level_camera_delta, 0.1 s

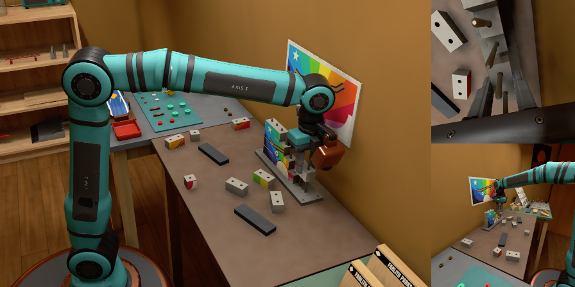R 245 711 1006, 0 100 0, 93 0 38, 29. Camera 801, 0 53 85, 100 0 0

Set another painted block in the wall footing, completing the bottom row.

R500520500500500500471
